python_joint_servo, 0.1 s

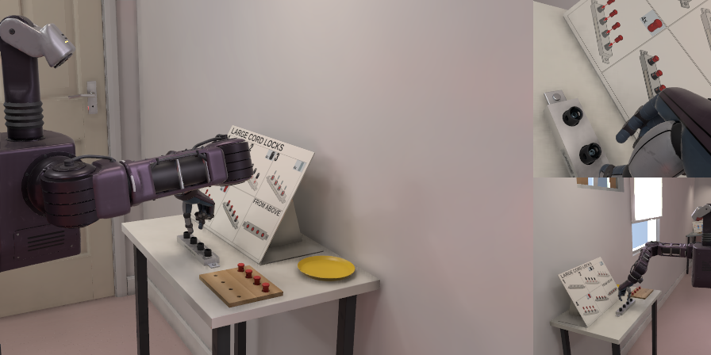R joints 95 7 -105 99 54 -68 86, 491 126 62, 0 0 -100, 95 31 0, 14, tips 12 21 104, 13 58 105, 5 37 62, -8 34 55, -18 33 50. Torso joints 578. Base. Camera -299 -1129 583, 61 75 -25, 78 -63 2
arm.servo_j([1.651, 0.117, -1.835, 1.728, 0.941, -1.181, 1.499])
arm.gripper.move(0.014)
arm.move_thumb(0.012, 0.021, 0.104)
arm.move_index(0.013, 0.058, 0.105)
arm.move_middle(0.005, 0.037, 0.062)
arm.move_ring(-0.008, 0.034, 0.055)
arm.move_little(-0.018, 0.033, 0.050)
torso.move(0.578)
base.move(0.000, 0.000, 0.000)

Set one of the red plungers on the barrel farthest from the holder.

arm.servo_j([1.703, 0.185, -1.890, 1.827, 0.942, -1.276, 1.704])
arm.move_index(0.012, 0.058, 0.105)
torso.move(0.577)
